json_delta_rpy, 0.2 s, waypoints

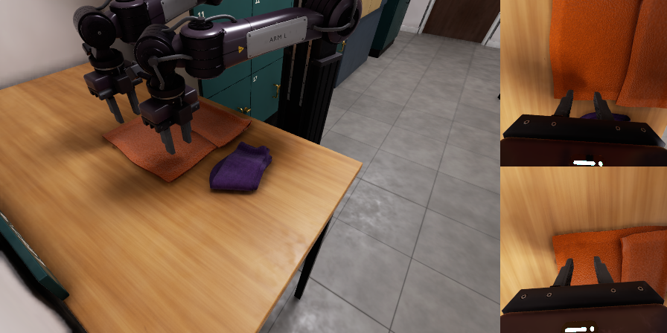R 487 -107 860, -3 -3 -100, -98 -20 4, 39. L 447 85 860, -3 -6 -100, -98 -20 4, 39. Base. Camera 636 546 1227, -49 -55 -68, -76 65 2

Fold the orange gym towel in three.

{"right": {"position": {"x": 38.7, "y": 8.5, "z": 0.1}, "rotation": {"roll": -1.5, "pitch": 0.7, "yaw": 0.0}}, "left": {"position": {"x": 39.5, "y": 9.9, "z": 0.2}, "rotation": {"roll": 2.0, "pitch": 1.6, "yaw": 0.0}}}
